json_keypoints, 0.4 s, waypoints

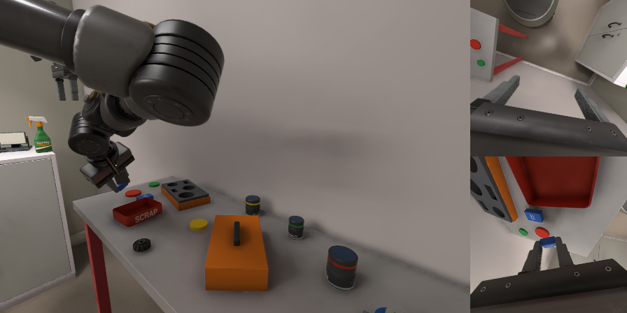R 418 -149 71, 47 45 -76, -86 5 -50, 27. L 478 289 316, 0 0 -100, 0 100 0, 110. Base. Camera 107 -760 289, 80 55 -22, 57 -82 1
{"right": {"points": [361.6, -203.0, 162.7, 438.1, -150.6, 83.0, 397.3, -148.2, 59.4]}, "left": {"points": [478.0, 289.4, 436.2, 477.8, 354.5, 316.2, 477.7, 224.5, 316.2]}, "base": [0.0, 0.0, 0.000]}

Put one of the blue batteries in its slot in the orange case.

{"right": {"points": [397.7, -202.3, 181.9, 477.3, -171.4, 95.1, 448.3, -189.5, 71.9]}, "left": {"points": [478.0, 289.9, 436.2, 477.8, 354.8, 316.2, 477.8, 224.8, 316.2]}}
